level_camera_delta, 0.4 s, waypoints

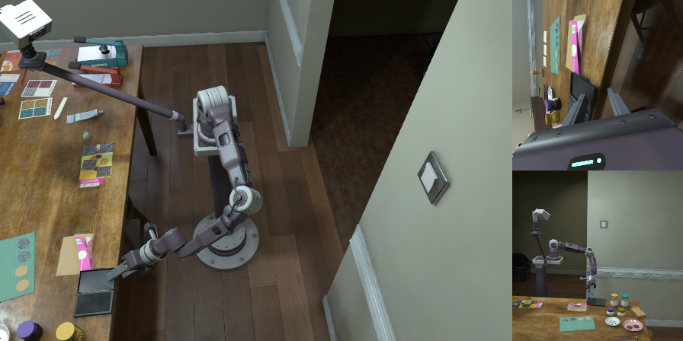R -410 1164 494, -75 64 -16, 50 71 49, 46. Camera 1928, 2 79 62, 100 -2 0

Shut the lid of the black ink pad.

R508503500500500500500
